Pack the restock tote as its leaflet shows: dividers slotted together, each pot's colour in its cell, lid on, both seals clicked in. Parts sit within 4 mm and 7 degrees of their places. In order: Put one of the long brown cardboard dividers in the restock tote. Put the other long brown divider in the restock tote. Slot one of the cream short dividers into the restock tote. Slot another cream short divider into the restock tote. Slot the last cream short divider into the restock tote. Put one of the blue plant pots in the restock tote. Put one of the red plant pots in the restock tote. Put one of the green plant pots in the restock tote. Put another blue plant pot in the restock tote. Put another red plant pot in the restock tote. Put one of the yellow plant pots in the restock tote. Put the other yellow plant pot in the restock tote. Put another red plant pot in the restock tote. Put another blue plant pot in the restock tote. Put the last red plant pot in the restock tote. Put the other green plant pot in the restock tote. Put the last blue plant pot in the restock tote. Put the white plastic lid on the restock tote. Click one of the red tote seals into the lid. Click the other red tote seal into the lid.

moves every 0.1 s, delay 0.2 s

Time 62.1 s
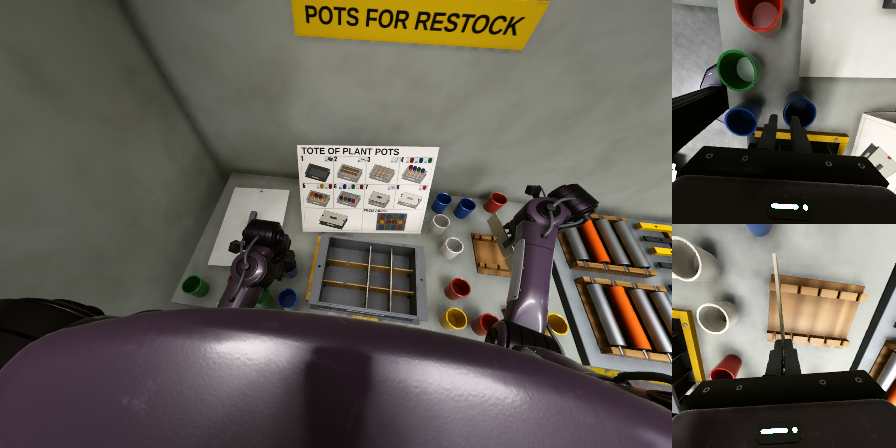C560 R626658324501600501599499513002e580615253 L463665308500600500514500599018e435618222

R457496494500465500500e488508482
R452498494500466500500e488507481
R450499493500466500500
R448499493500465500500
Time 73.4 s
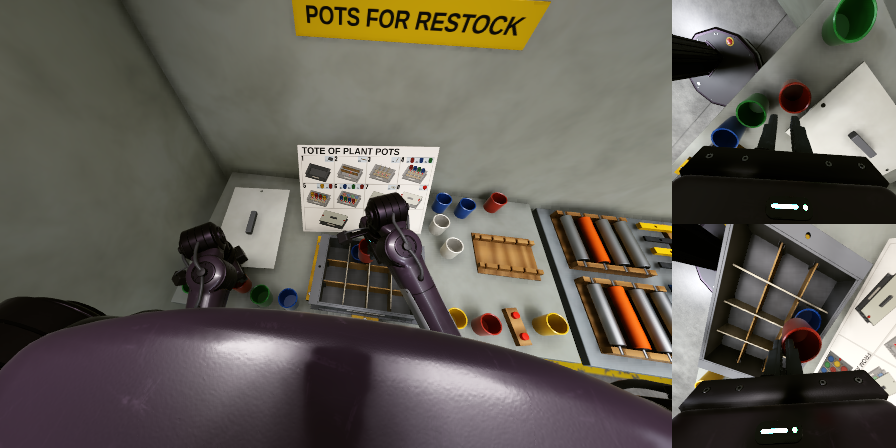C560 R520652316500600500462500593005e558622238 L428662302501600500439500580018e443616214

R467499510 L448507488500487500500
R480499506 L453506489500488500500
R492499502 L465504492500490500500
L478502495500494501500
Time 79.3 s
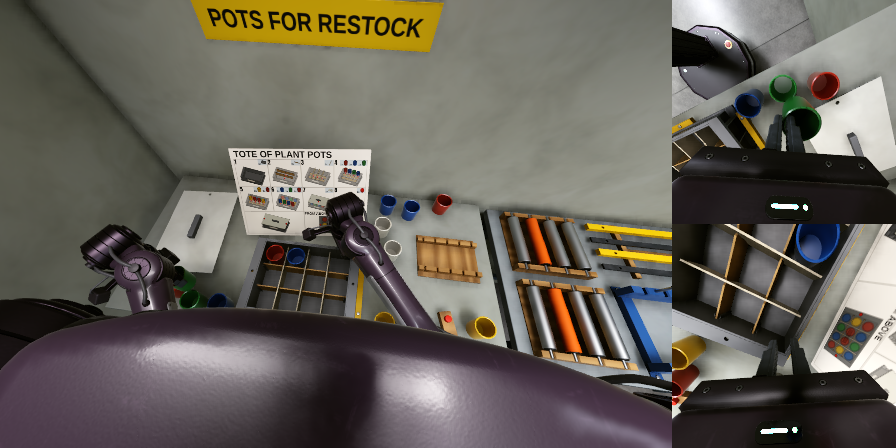C560 R504661322500600500462500593018e549621245 L398652296500600500421500561005e442619222

hold
hold
hold
hold
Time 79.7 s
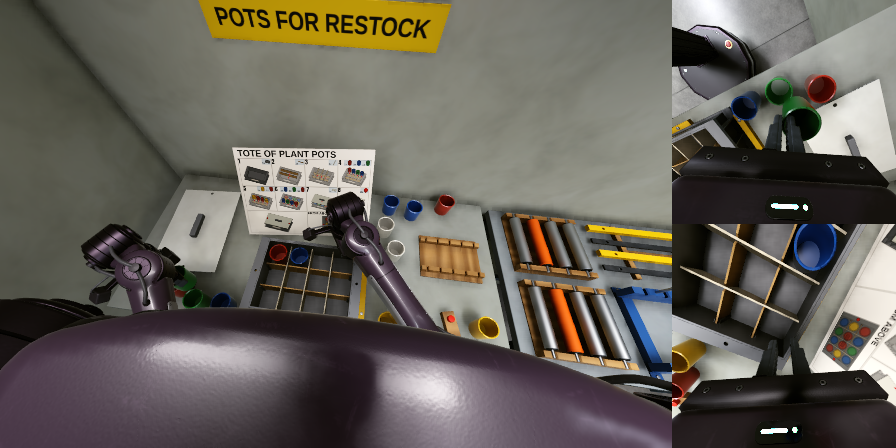C560 R506661322500600500462500593018e552621245 L400652296501600500421500562005e444619222

hold
hold
R508500503500501500500 L509499501500502500500
R517500508500502500500 L520498503500505500500
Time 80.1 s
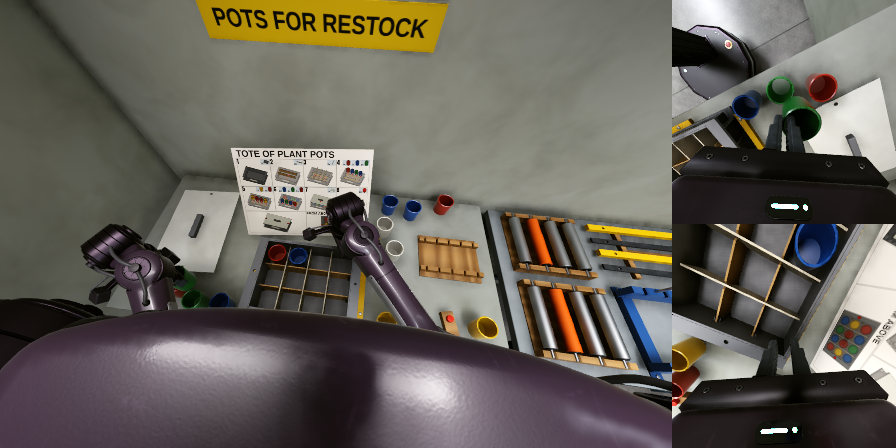C560 R505661322500600500462500593018e551621245 L400652296500600500421500562005e444619222

R529501516500503500500 L534498505500508501500
R539502523500504500500 L546498507501511500500
R544502526500505500500 L552499509501513500500
R545502527501505500500 L554499510500513500500
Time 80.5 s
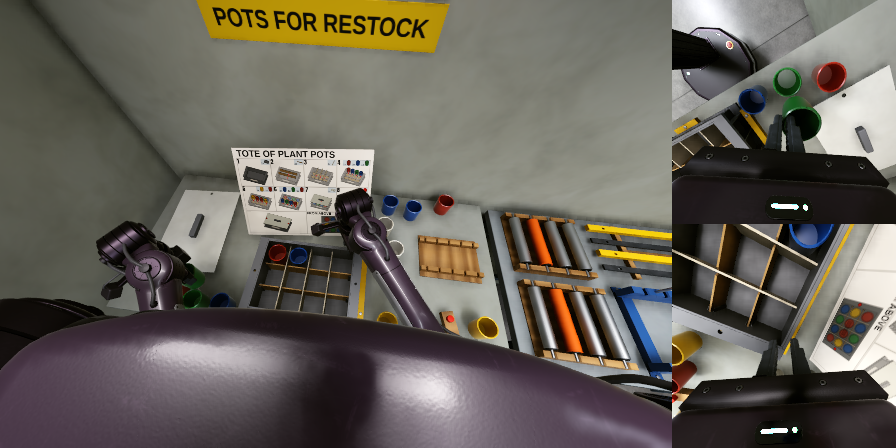C560 R513661326500600500465500594018e552621246 L408652298500600500426500567005e444618219

R544502527501505500500 L554499510500513499500e481498499
R544502527500505500500 L553499510500513499500
R545502527500505500500 L554499510500514500500
R546502527501505500500 L554499510501514500500
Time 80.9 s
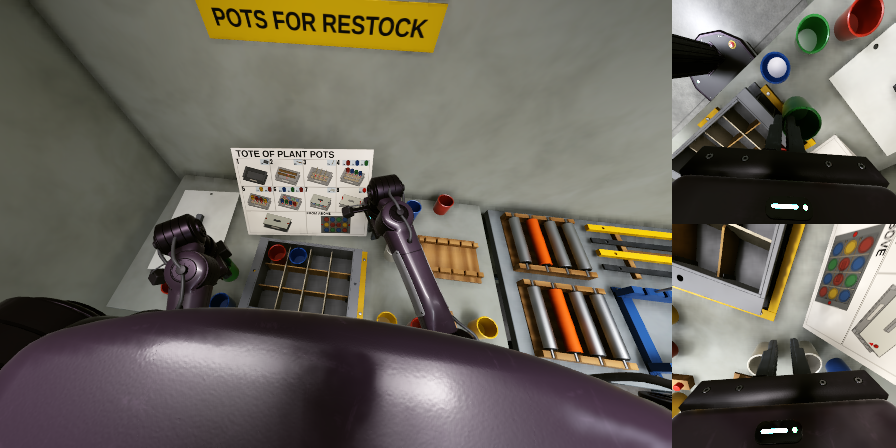C560 R531663338500600500472500596018e553619251 L431652302500600500440500580005e437616215

R546502527501505500500 L554499510501513499500
R545502527500505499500 L554498510500513499500
R544502526500505499500 L554498510500514499500
R541501525501505500500 L554499511500514500500
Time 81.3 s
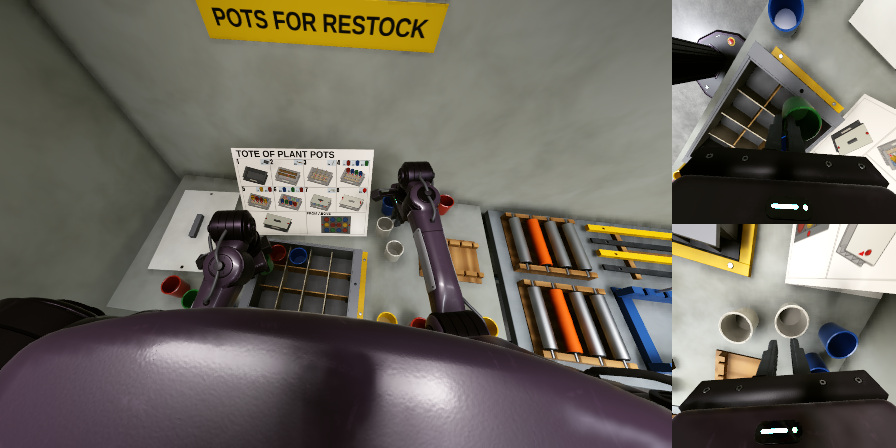C560 R551664350499600500479500598018e555616260 L454652306500600500458500591005e430617222

R531500518501504500500 L553499511501513500500
R519500510 L549498510501512499500
R509499504 L538498506500509499500
L524498504500506499500
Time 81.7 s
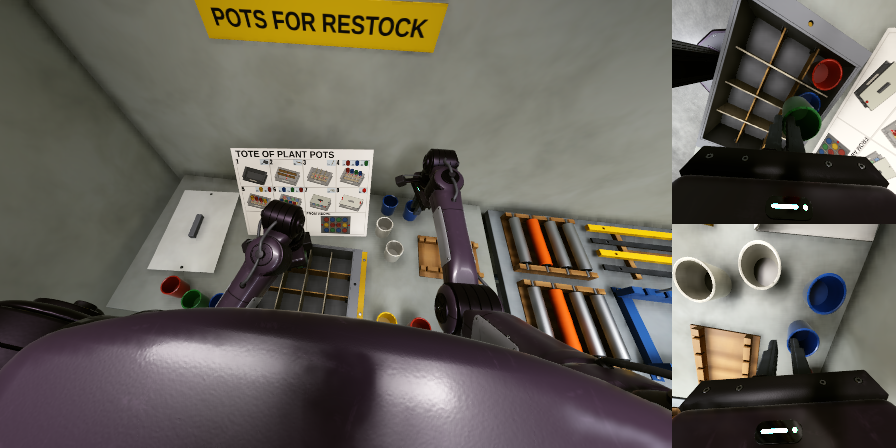C560 R568665361500600500486500599018e560610270 L477652311499600500477500597005e432621236

L511499502
hold
R499499499500501500500
hold
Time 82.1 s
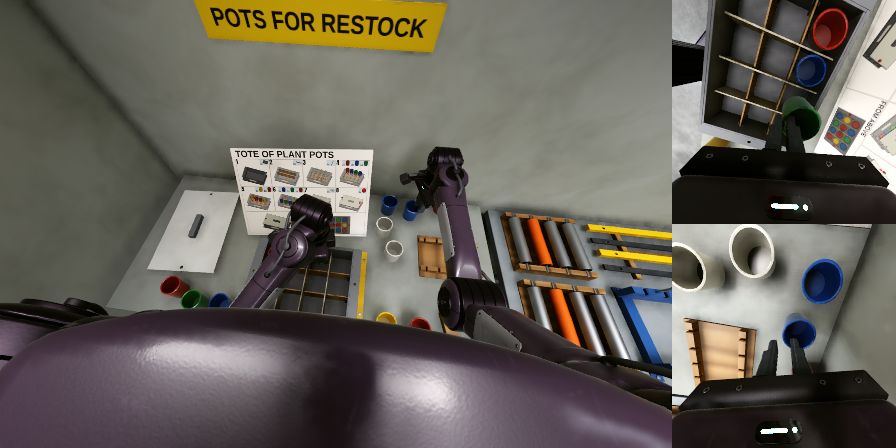C560 R570665362500600500486500599018e561610271 L489652313500600500487500599005e437622242

hold
hold
hold
L499499500
hold
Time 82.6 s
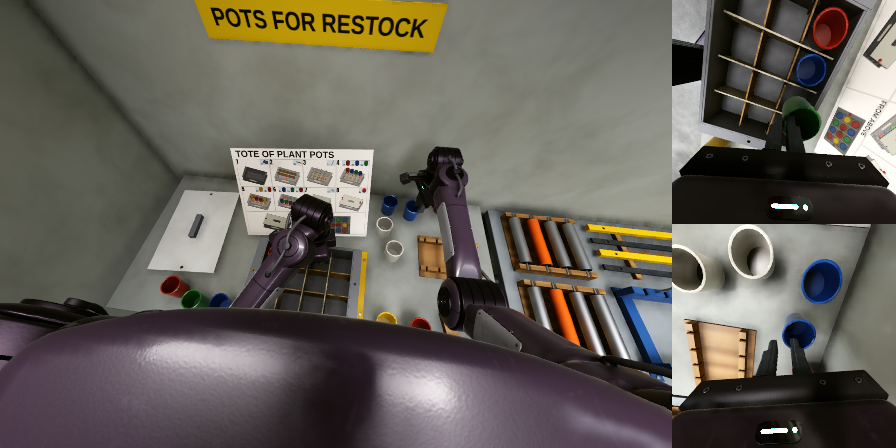C560 R570665362500600500487500599018e561609272 L489652313500600500487500599005e438622242

hold
hold
R499504498 L499505499501500501500
R499509498 L499514498502500501500
R499515499 L499525498502500501500
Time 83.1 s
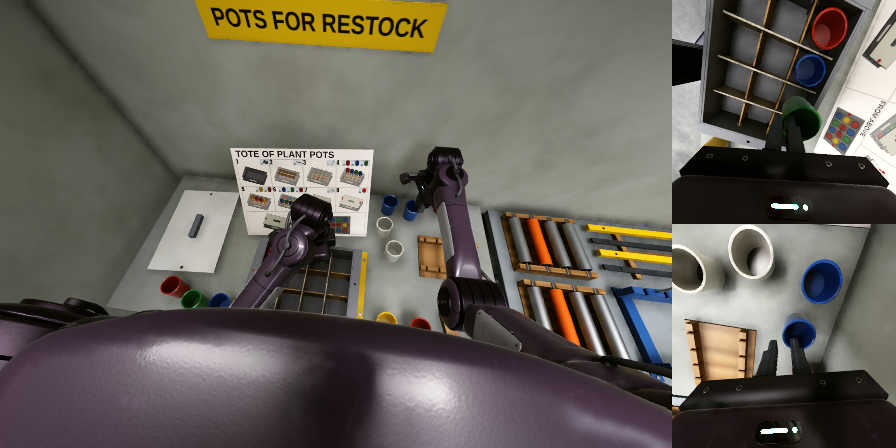C560 R570665362500600500487500599018e561609272 L489652313500600500487500599005e438622242

R499518500500499499482 L499533499502500501500
R499515499 L499536499
R500508499500500500500 L499532499501500500513
L500521499
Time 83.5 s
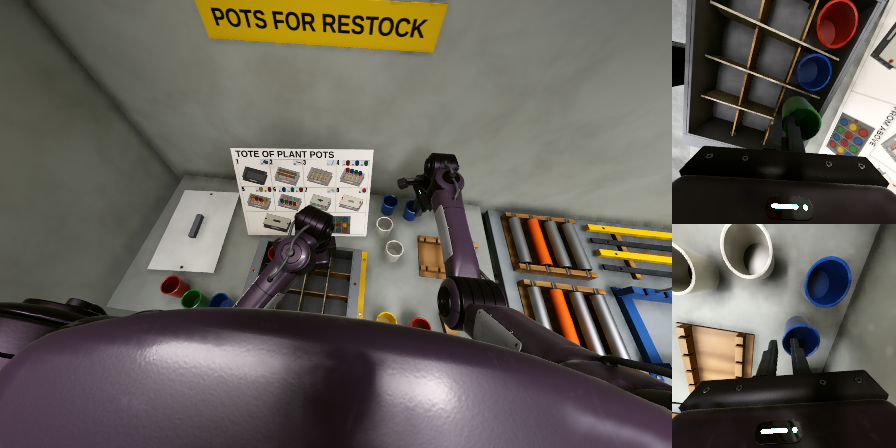C560 R570672362500600500487500599018e561609272 L489663313498600502487497599005e436622241

L500509499
L500502499
hold
hold
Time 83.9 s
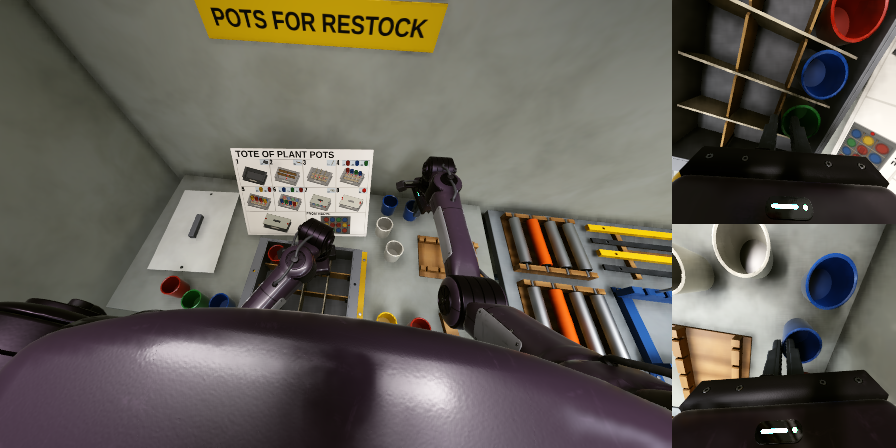C560 R570674362500600500487500599006e561609272 L489673313498600503487497599018e436622239

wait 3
R499500498
hold
hold
R499493497 L498491499
R498484496 L494482499
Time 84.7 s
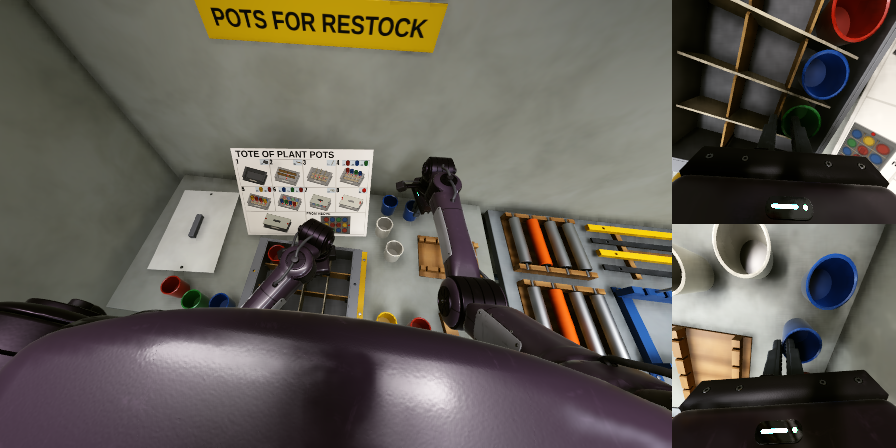C560 R570674362500600500487500599006e561609272 L489673313498600503487497599018e436622239

R493471494 L480476498
R486462489 L465476496499500500500
R477463481 L453483494e496497479
R470470475 L447493494499500499500e500496475
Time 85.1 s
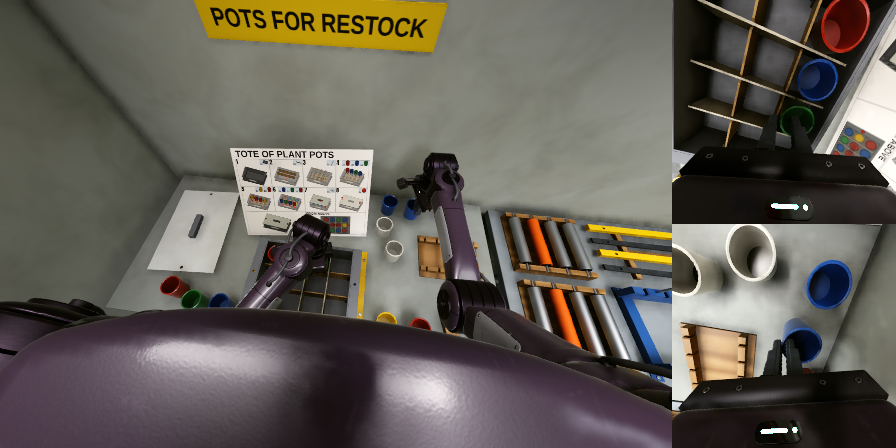C560 R568667361500600500487500599006e560610270 L484666313498600503487497599018e434621237

R464479471 L445499495e507495474
R462486470 L446500496499500500500
R462493469e496509477 L446500496
R462497469e498508478 L446500496
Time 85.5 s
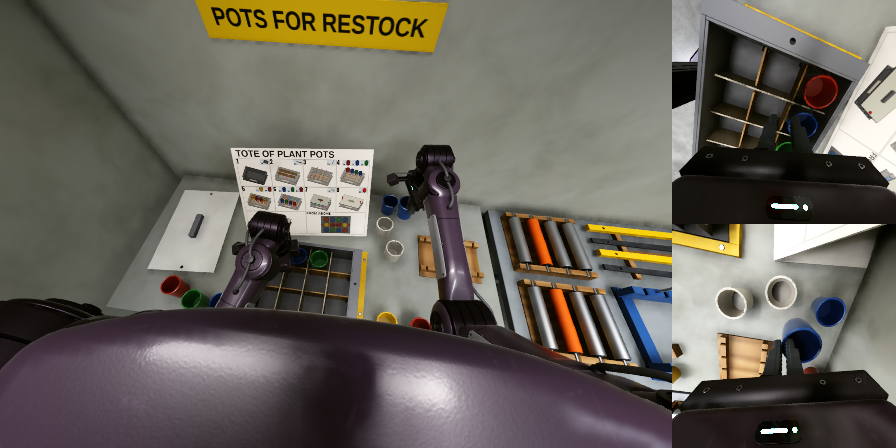C560 R557654351500600500487500599006e557615262 L463662311500600502487498599018e435619225

R461499468 L445500495500500500500
R461499467 L445501495
R461499467 L445502496
R461499468 L446503496
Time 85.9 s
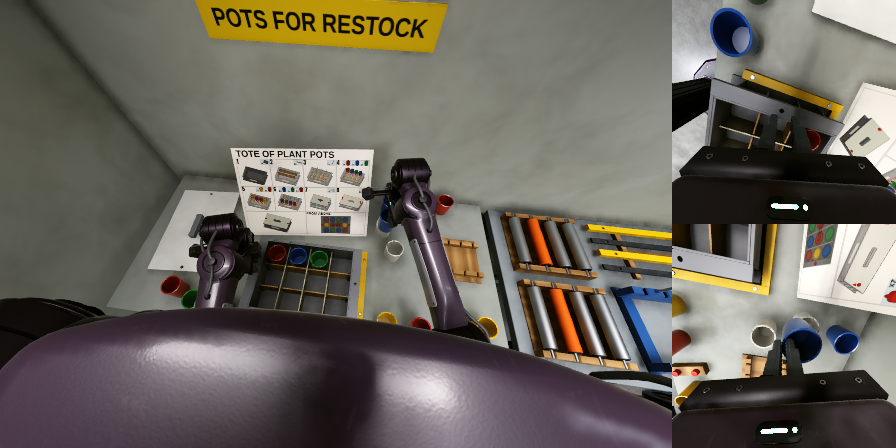C560 R539652338501600500487500599006e556619252 L438662310500600501487499599018e444618220

R462500469 L446503496
R462500469 L446503496
R463499469 L446502496
R466499471 L446502496
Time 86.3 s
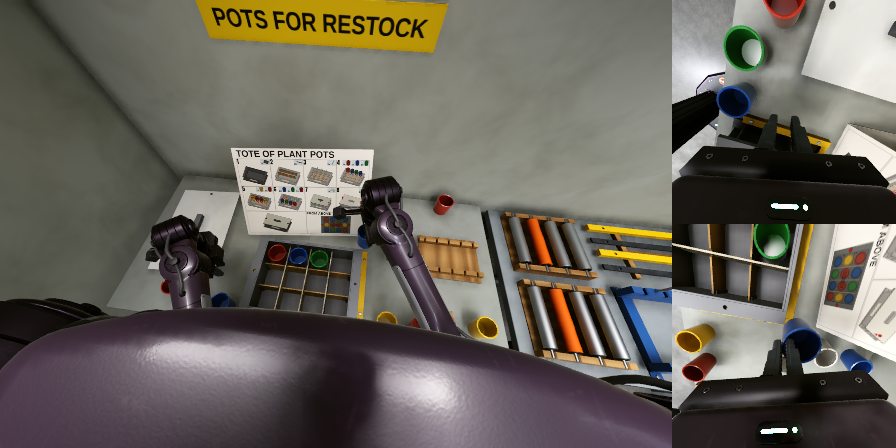C560 R522652324501600500487500599006e556621244 L414663308500600501487500599018e452620226

R475500478 L447502497
R485499486 L450502497
R494499493 L462501498
L477501499
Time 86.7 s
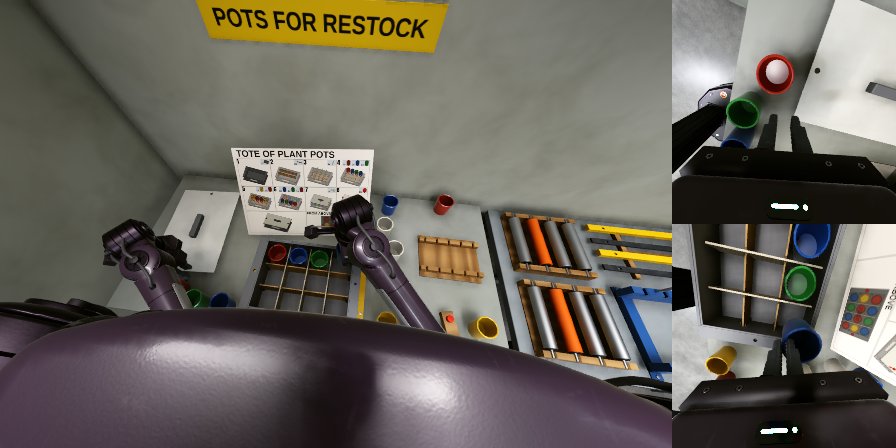C560 R508653312501600500487500599006e556622240 L390665306500600500487500599018e450622239

L490500499
L498499499
hold
L501499500500500500500
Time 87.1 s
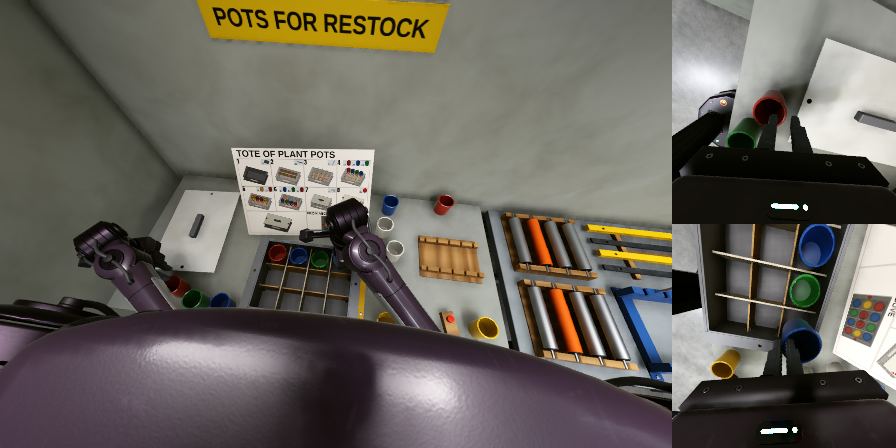C560 R506653311500600499487501599006e556622239 L379665305500600500487500599018e446622245

R500499499
hold
hold
hold
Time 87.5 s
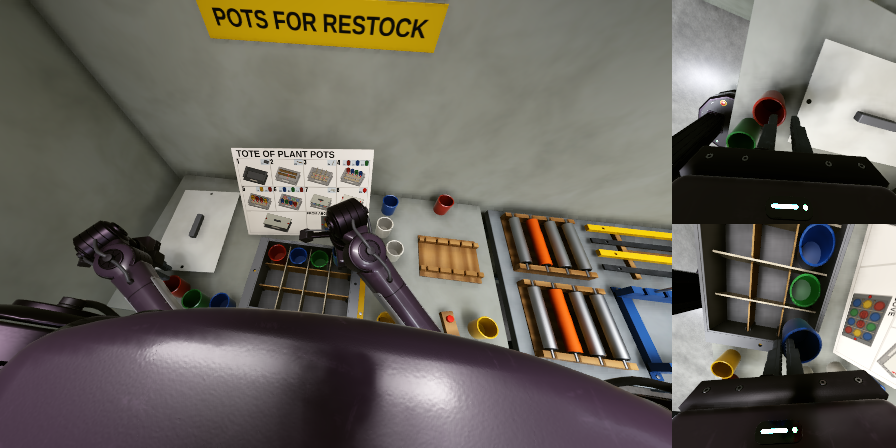C560 R506652311500600500487501599006e556622240 L378665306500600500487500599018e445622245

L502498499
hold
L501499499
hold
R501503499501501500500 L500502499
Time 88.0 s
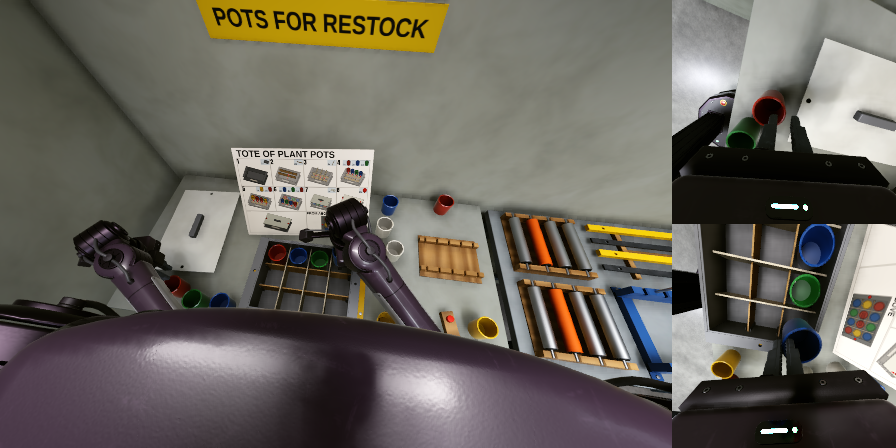C560 R506652311500600500487501599006e556622240 L379665306500600500487500599018e445622245

R501509500502501500500 L500506499
R501519500502500501500 L501511499499500501500
R501530501502499501500 L501517499
R501535500502500500500 L500517499500500500481
